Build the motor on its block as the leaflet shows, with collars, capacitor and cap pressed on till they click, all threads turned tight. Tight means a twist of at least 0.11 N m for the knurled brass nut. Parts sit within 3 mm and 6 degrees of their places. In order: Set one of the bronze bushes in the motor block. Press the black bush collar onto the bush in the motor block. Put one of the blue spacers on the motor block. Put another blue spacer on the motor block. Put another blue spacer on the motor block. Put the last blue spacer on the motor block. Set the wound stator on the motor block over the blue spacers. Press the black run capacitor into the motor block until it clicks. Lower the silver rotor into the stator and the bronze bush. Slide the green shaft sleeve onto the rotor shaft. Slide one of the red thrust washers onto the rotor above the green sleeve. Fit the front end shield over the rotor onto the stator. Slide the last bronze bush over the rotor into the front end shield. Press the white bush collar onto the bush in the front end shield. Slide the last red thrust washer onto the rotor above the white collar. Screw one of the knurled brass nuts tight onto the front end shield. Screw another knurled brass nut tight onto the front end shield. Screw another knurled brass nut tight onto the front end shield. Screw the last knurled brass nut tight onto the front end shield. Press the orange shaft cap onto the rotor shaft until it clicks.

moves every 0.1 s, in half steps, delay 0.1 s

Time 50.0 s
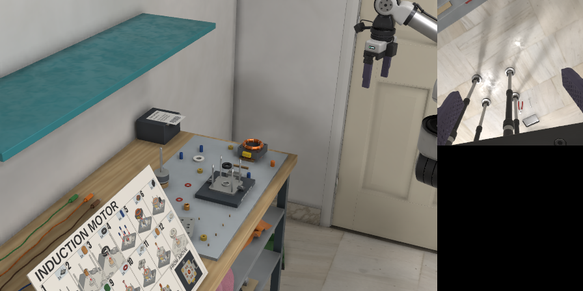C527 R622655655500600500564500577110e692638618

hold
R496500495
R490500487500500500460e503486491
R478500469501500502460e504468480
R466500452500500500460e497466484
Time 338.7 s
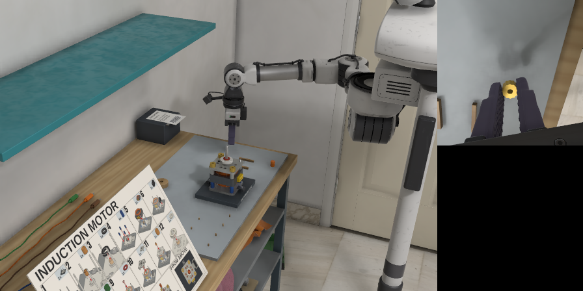C527 R519716674500600500488500599016e609652671

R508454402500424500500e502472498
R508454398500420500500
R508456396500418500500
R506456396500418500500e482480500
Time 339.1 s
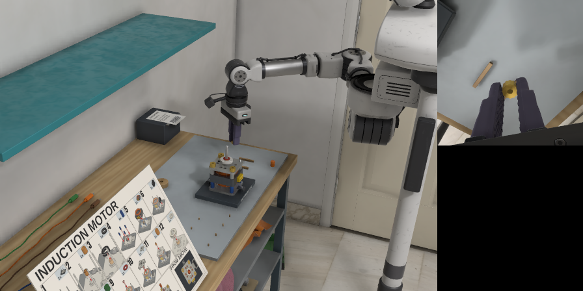C527 R520708656500600501442499581016e609647671

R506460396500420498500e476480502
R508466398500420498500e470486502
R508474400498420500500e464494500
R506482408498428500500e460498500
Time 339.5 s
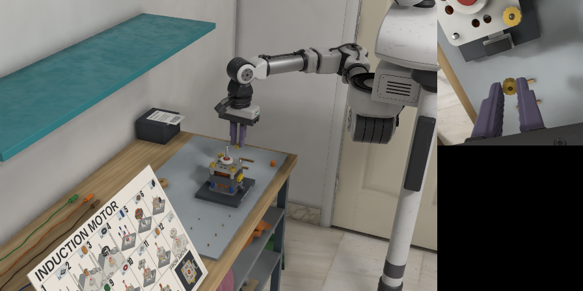C527 R521700634500600501406500534007e602644671

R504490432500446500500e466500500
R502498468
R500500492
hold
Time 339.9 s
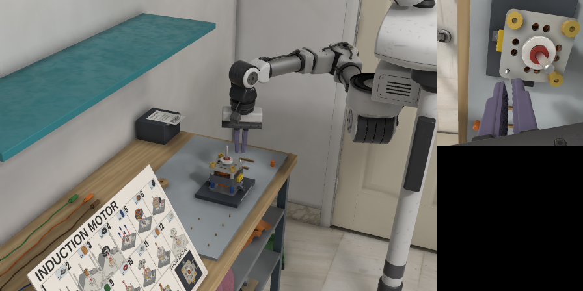C527 R522698622500600501400500503007e598644671

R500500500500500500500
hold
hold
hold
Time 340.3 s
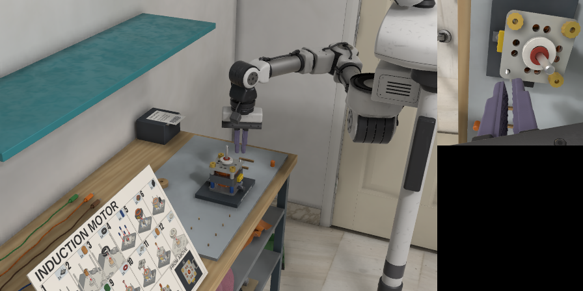C527 R522698622500600501400500503007e598644671

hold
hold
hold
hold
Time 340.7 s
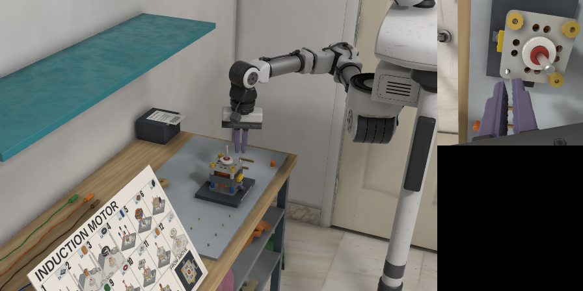C527 R522698622500600501400500503007e598644671

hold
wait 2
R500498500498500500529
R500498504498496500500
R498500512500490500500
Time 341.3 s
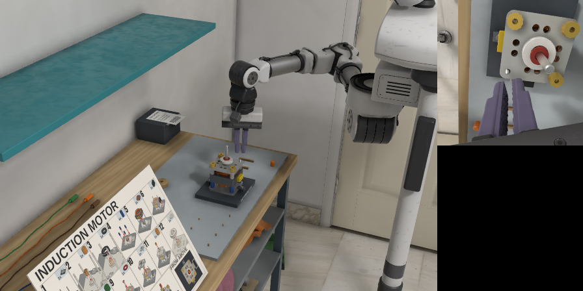C527 R522698623500600500400500502007e598644671

R498502524500484500500
R496502534500476500500
R496506542500470500500
R496510546502466500500
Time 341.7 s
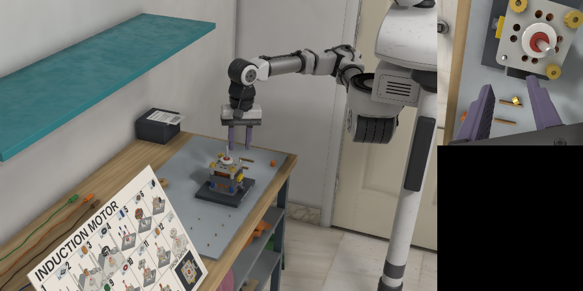C527 R521698629500600499401500485036e601647671

R494518548502464500500e520512502
R494526548500462500500e516512500
R494538550500462500500
R494548550500464500500
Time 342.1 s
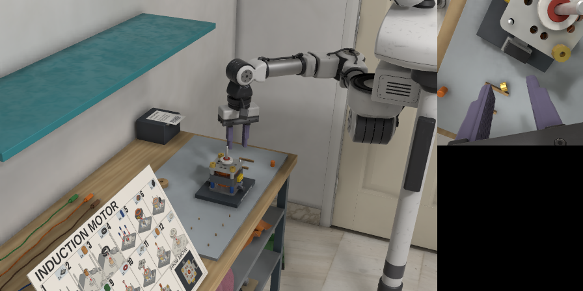C527 R520704640500600500409500459036e604650671

R496554544502468502500
R496556536502472502500
R496552526500480500500
R498544516500488500500
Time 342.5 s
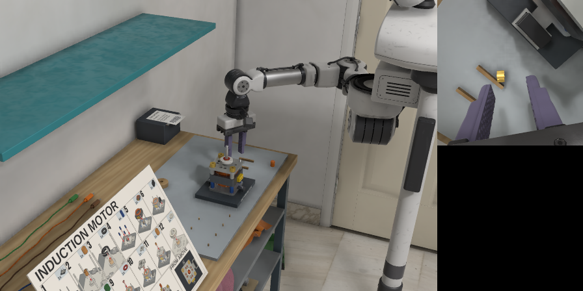C527 R519717648500600500420500441036e606657671

R498528508
R500512502
hold
hold
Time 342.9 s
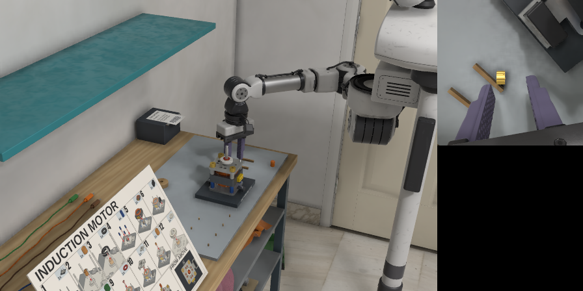C527 R519719648500600500420500440036e607660671

hold
R504508502500512500500e504494500
R506514504500524500500e502500498
R502520502500530500500
R498522500500528500500
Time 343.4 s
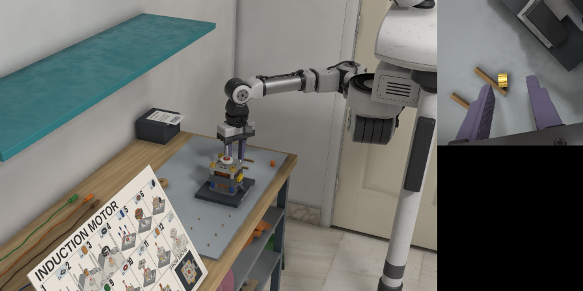C527 R520721649500600500414500449036e607660671

R496520498500518500500
R496512498
R494504498
R492498496
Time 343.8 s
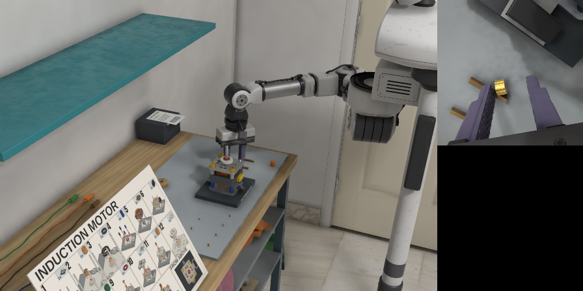C527 R519725648500600500409500459036e606662671

R490494494
R490492494
R490492496
R490492496500502500500
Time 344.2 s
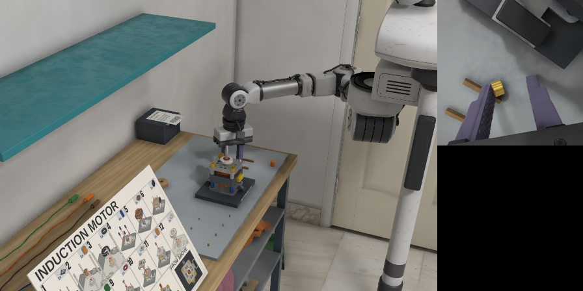C527 R517724647500600500409500459036e604662671

R494490498500510500500
R498488500500518500494
R502492500500528500500
R504496502500536500500
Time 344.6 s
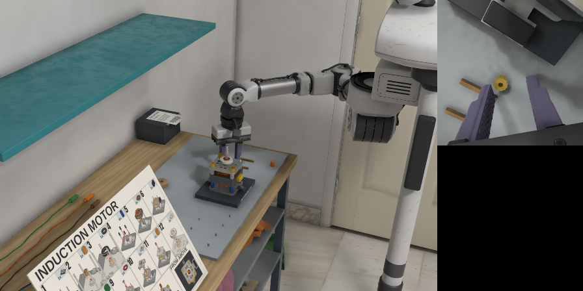C527 R516722647500600500406500467036e603661671

R504500502500538500500e502498500
R504500502498540500500
R504500502498540500500
R506498504500540500500
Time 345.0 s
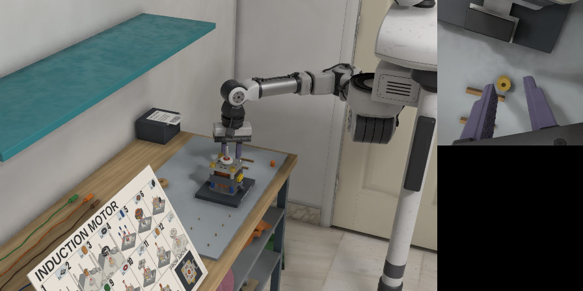C527 R517721648500600500400500499030e604662671

R506498502500538498500
R504500502500538498500
R502500502500536500500e502498500
R504500502500530500500
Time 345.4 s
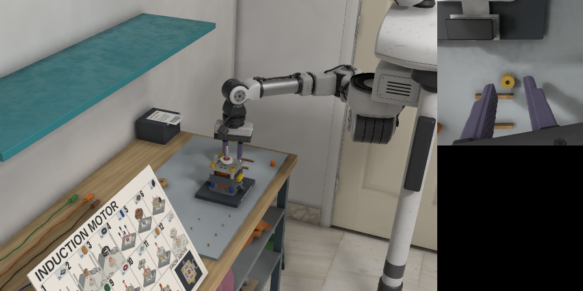C527 R518721648500600500403500524030e605662671

R504498500500522500500
R502500500500514500500
hold
R500500500500502500500
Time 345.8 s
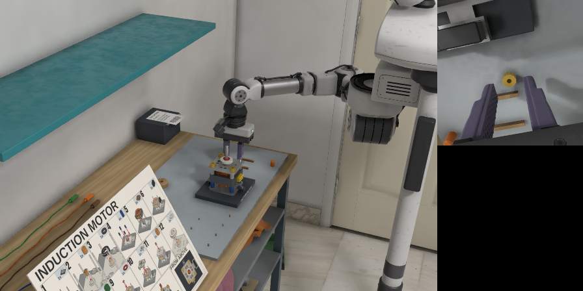C527 R519721648500600500408500538030e606662671

hold
R500500500
R500504500
R500518500
R500530500
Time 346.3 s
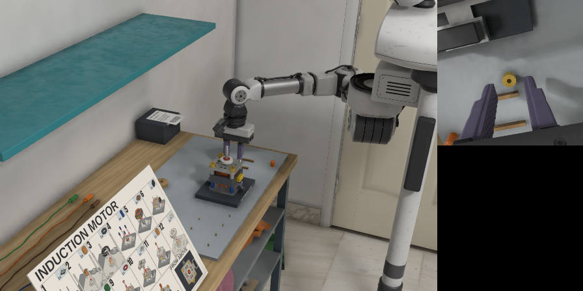C527 R519722648500600500408500538030e606663671

R500530500
R502518500
R502508500
hold
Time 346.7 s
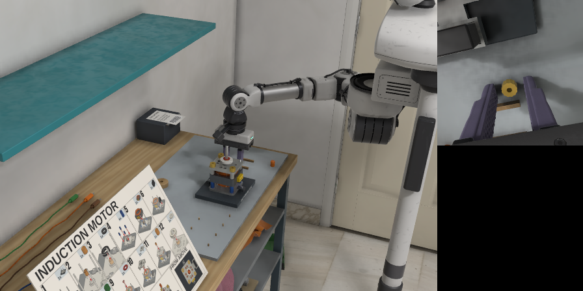C527 R519727648500600500408500538030e606666671

hold
R500500500498500500477
hold
hold
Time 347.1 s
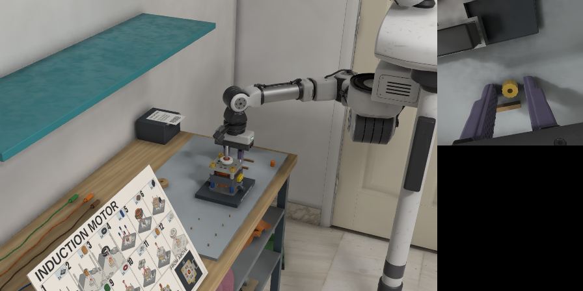C527 R519727648500600499408500538030e606666671

hold
hold
hold
hold
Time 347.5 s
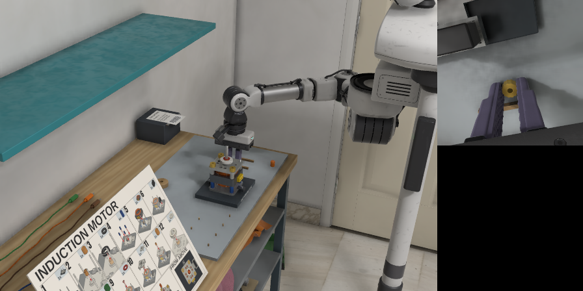C527 R519727648500600499408500538016e606666671

hold
R500480500
R500458498
R502442492502496500500e498464504
R502434484502492500500e496460504
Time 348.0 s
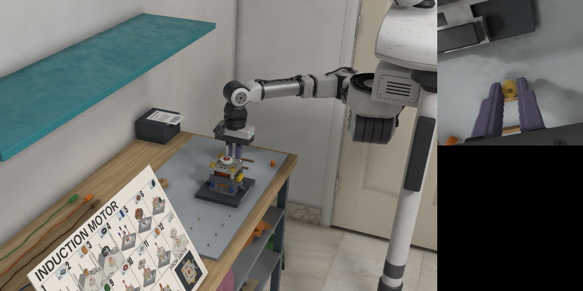C527 R519719648500600500407500538016e606662671

R504430468500484500500e490464502
R506430452498476500500e488466502
R508434440500470500500
R508440434500468500500
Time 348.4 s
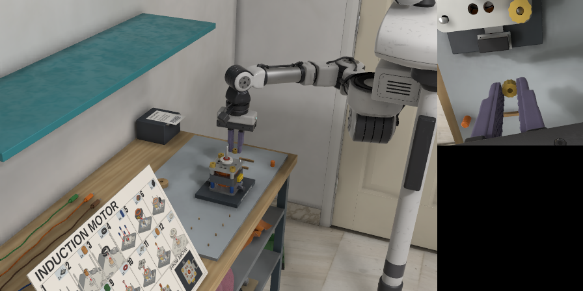C527 R520705638500600500403499522016e604654672

R508456430500466498500
R508474430500466498500
R508488438500468500500e470490498
R508496446498472500500e476492498
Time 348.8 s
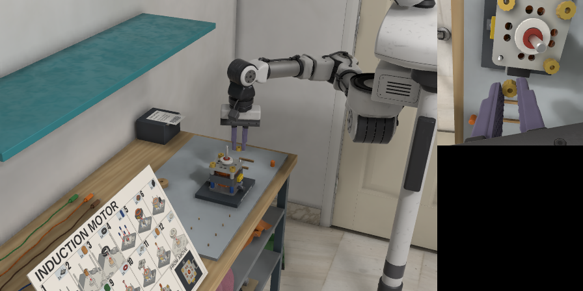C527 R521698624500600501400500498016e597651671

R506502462498480500500e482498498
R502506476500488500500e486508500
R500508490e494504500
R500510496
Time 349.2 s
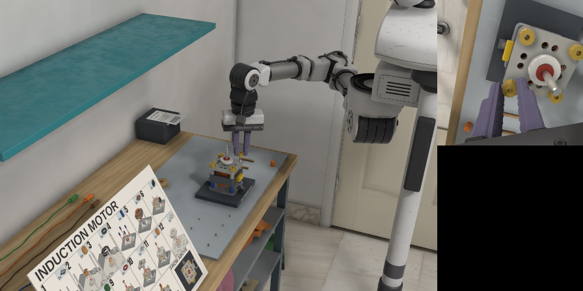C527 R522699618500600500401500487016e594651671

R500508500
R500506500
hold
hold
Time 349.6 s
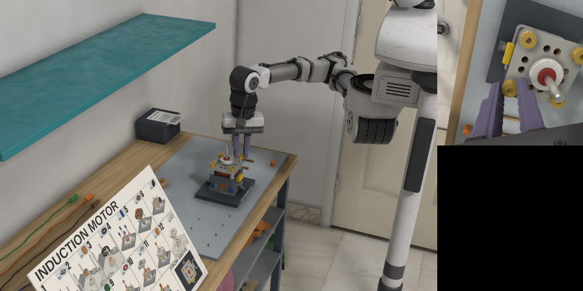C527 R522700618500600500401500488016e594652671

hold
R500502508
R498504514
R498508512
R500512506
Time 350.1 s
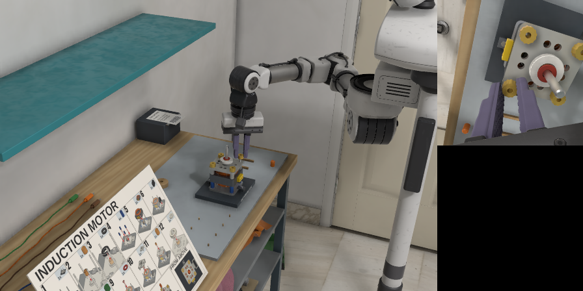C527 R522701620500600500401500488016e595653671

R500512502
R500510500
R500506498
hold
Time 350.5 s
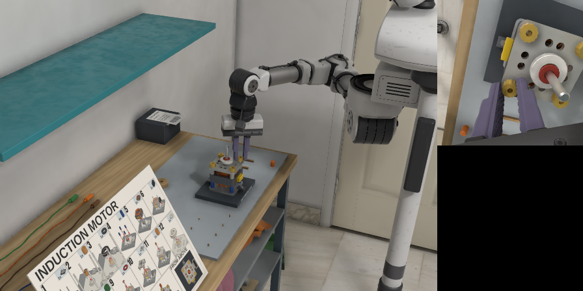C527 R522703620500600500401500488016e596654671

hold
R500504500498548500500
R500504500498596500500e504492500
R500504500498616500500
R500504500500618500500
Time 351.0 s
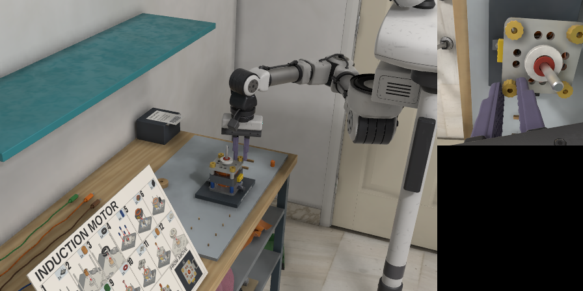C527 R522703620500600500405500531016e596652671

R500504498498620498500e500490500
R500504498498620498500
R500504498498620500500e502482498
R500504500500618500500
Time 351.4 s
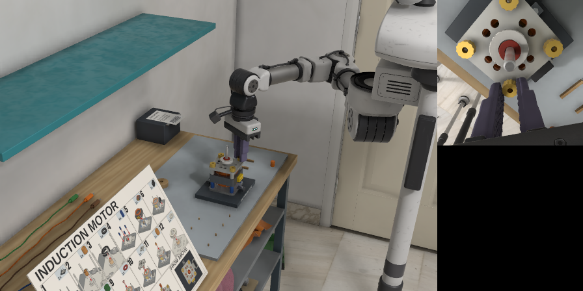C527 R522703620500600500462500593016e596649671

R500504500498618498500
R500504500498620498500
R500504498498620500500e500484498
R500504498500620500500
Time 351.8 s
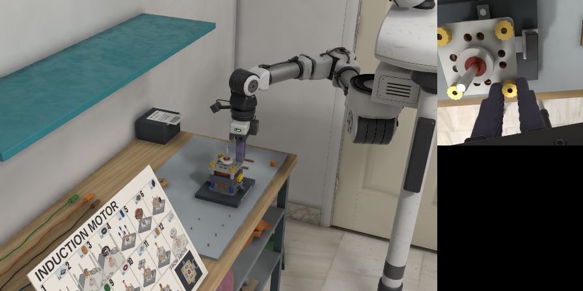C527 R522703620500600500546500589016e597647671

R500504500498620498500e500482498
R500504500498618498500
R500504500498618500500
R500504500500618500500e504478498
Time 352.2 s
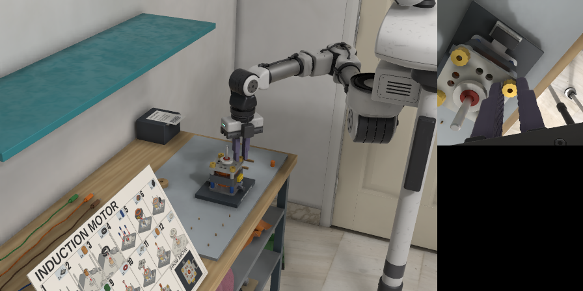C527 R522703620500600500597500522016e597643671

R500504500500620498500
R500504500500612498500
R500500500500570500500
R500496500500526500500
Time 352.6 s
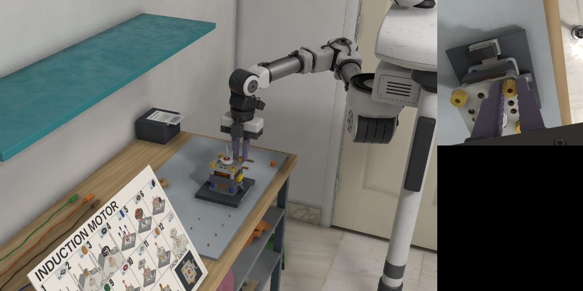C527 R522703620500600500583500445016e597640670

hold
hold
R500500500
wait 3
R500500500500500500510
R500500500500500500505
hold
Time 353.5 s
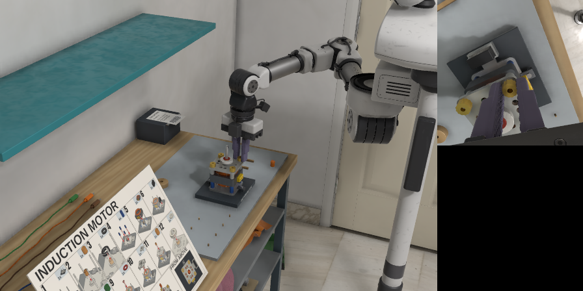C527 R522703620500600500581500441016e597639670

hold
hold
hold
R500500500500496500500
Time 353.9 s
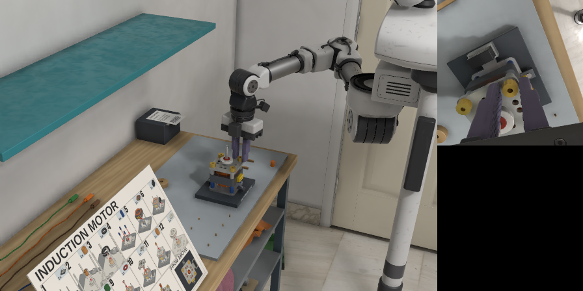C527 R522703620500600500581500441021e597639670

R500500500500460500500
R500502500500414500500
R500502500500388500500e498518502
R500500500500380500500
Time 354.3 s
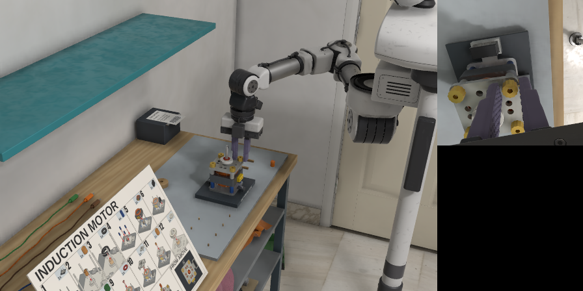C527 R522703620500600500599500489021e597643671

R500500500500380502500e502516502
R500500500500380502500
R500500500502378500500
R500500500502378500500e498514502
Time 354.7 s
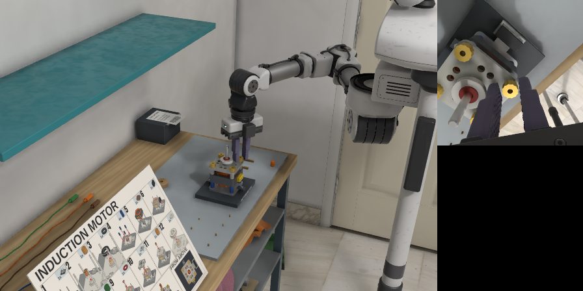C527 R522703620500600500571500570021e596647671

R500500500500380500500
R500500500500380500500
R500500500500380502500e500512500
R500500502502380502500
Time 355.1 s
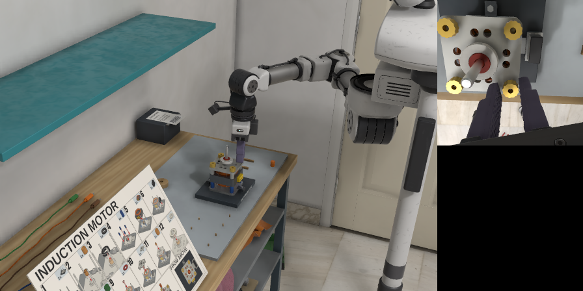C527 R522703620500600499491501600021e596650671

R500500500502378502500
R500500500500378500500e496516500
R500500500500380500500
R500500500502380500500e498510502
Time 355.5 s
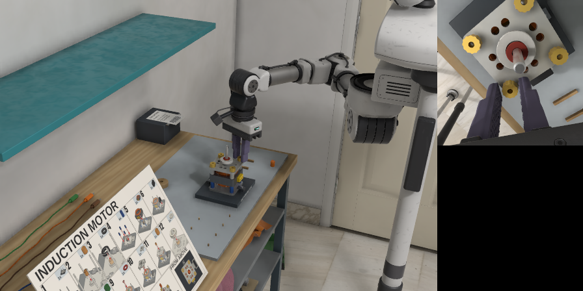C527 R522703620500600499417500556021e596653671

R500502500502378502500
R500500500502378502500e500504500
R500500500500380500500
R500498500500380500500
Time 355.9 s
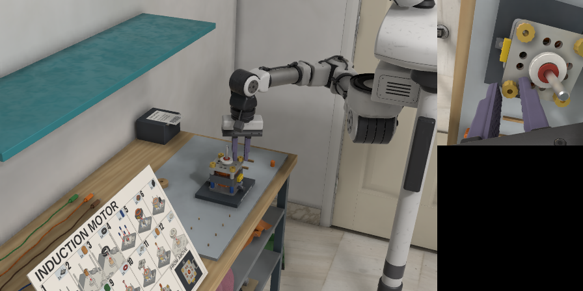C527 R522703620500600500408500461021e596655671

R498500500500380500500e496512500
R500500500502378502500e500506500
R500500500502378502500
R500500500500380502500e500506498
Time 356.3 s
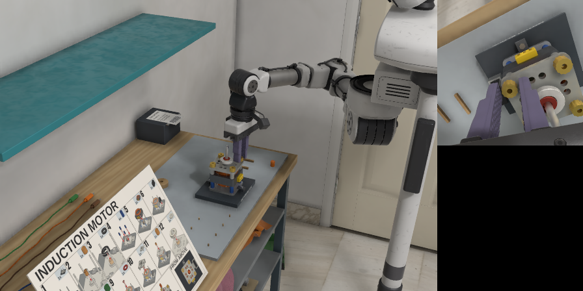C527 R522703620500600500462500408021e595658671

R500502500500380500500
R500500500502382500488
R500500500500418500500
R500500500500466500500
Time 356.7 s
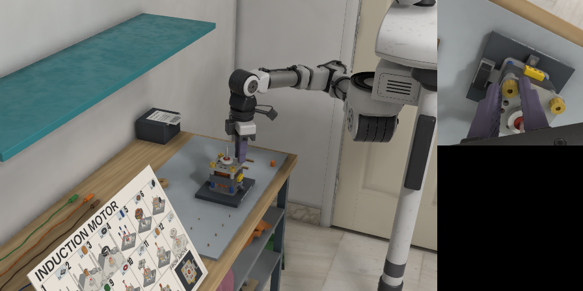C527 R522703620500600500538500407021e595659671

hold
R500500500
hold
R500500500500504500500
R500500500500540500500e500490500
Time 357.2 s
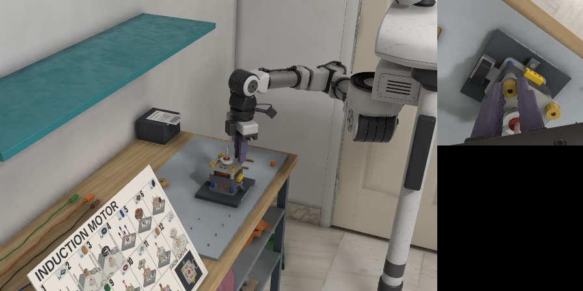C527 R522703620500600500540500408016e595660671

R500500500500586500500
R500500500500614500500e504488502
R500500500500620500500
R500500500498622500500
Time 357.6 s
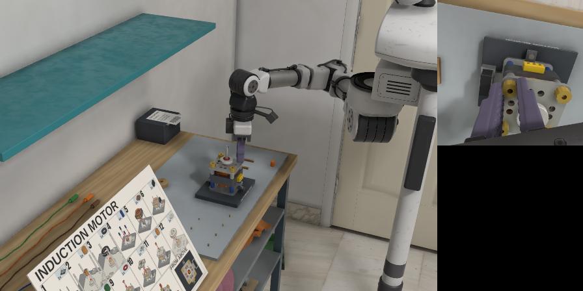C527 R522703620500600500478500402016e595657671

R500500500498622500500e502492500
R500500500498622498500
R500500500498620498500e500484500
R500500500500620500500
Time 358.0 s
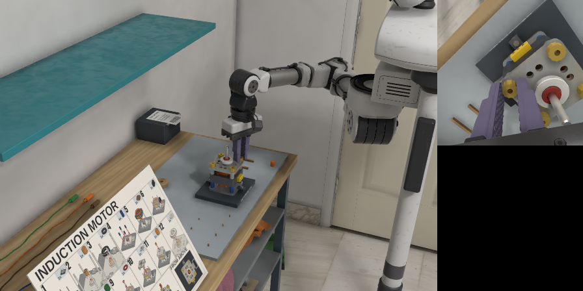C527 R522703620500600500410500456016e596655671

R500500500500622500500
R500500500500622498500e498488500
R500500500498622498500
R500500500498622500500e504488500
